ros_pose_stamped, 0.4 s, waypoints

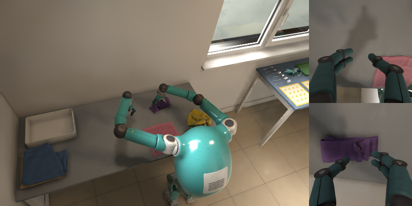R 608 96 87, 18 3 -98, -28 96 -2, 52, tips 0 -35 146, 12 34 147, -12 34 147. L 501 402 149, 0 0 -100, 1 -100 0, 36, tips 0 27 145, 12 -26 146, -12 -26 147. Base. Camera -547 643 1567, 60 -26 -76, -33 -94 7
right_pose: {position: {x: 0.6078, y: 0.0959, z: 0.0874}, orientation: {x: -0.140, y: 0.986, z: 0.004, w: 0.091}}
right_gripper: {position: 0.0520}
right_thumb: {thumb_x: 0.0000, thumb_y: -0.0351, thumb_z: 0.1457}
right_index: {index_x: 0.0115, index_y: 0.0340, index_z: 0.1466}
right_middle: {middle_x: -0.0115, middle_y: 0.0339, middle_z: 0.1469}
left_pose: {position: {x: 0.5014, y: 0.4019, z: 0.1488}, orientation: {x: -1.000, y: -0.007, z: 0.002, w: 0.002}}
left_gripper: {position: 0.0362}
left_thumb: {thumb_x: 0.0000, thumb_y: 0.0273, thumb_z: 0.1454}
left_index: {index_x: 0.0115, index_y: -0.0258, index_z: 0.1465}
left_middle: {middle_x: -0.0115, middle_y: -0.0262, middle_z: 0.1466}
base: {forward: 0.0000, left: 0.0000, turn_left: 0.000}

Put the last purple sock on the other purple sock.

right_pose: {position: {x: 0.6087, y: 0.0938, z: 0.0899}, orientation: {x: -0.141, y: 0.986, z: 0.003, w: 0.087}}
right_gripper: {position: 0.0529}
right_index: {index_x: 0.0115, index_y: 0.0347, index_z: 0.1463}
right_middle: {middle_x: -0.0115, middle_y: 0.0347, middle_z: 0.1468}
left_pose: {position: {x: 0.5014, y: 0.4017, z: 0.1488}, orientation: {x: -1.000, y: -0.007, z: 0.002, w: 0.002}}
left_gripper: {position: 0.0363}
left_thumb: {thumb_x: 0.0000, thumb_y: 0.0277, thumb_z: 0.1453}
left_index: {index_x: 0.0115, index_y: -0.0255, index_z: 0.1465}
left_middle: {middle_x: -0.0115, middle_y: -0.0261, middle_z: 0.1467}
base: {forward: 0.0000, left: 0.0002, turn_left: 0.000}
